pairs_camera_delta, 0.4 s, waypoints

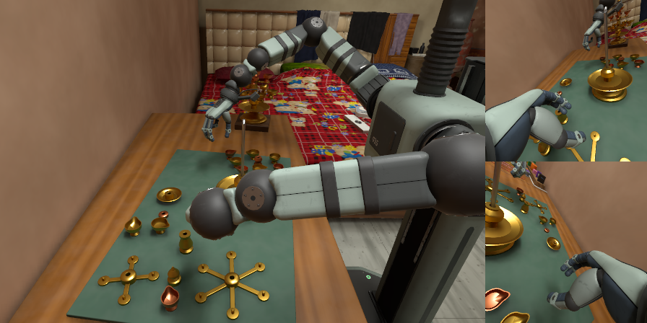R -75 -81 958, 4 93 37, -86 22 -46, 41, tips 13 12 104, 20 66 105, 5 66 105, -8 34 55. L -46 126 607, 31 57 76, 73 37 -57, 44, tips 13 -11 105, 20 -68 105, 5 -67 105, -8 -34 56. Base. Camera 547, 2 -87 -50

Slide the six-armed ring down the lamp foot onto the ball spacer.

R: position x=+0 y=+0 z=+0 grip=+1 thumb thumb_x=+0 thumb_y=+0 thumb_z=+0 index index_x=+1 index_y=+1 index_z=+0 middle middle_x=+0 middle_y=+0 middle_z=+0 ring ring_x=+0 ring_y=+0 ring_z=+0 | L: position x=+0 y=+81 z=-27 rotation rx=-0.4 ry=+5.4 rz=+2.7 grip=+1 thumb thumb_x=+0 thumb_y=+1 thumb_z=+0 index index_x=+0 index_y=-1 index_z=+0 middle middle_x=+0 middle_y=+0 middle_z=+1 ring ring_x=+0 ring_y=+0 ring_z=+0 | base forward=+0 left=+0 turn_left=+0.0
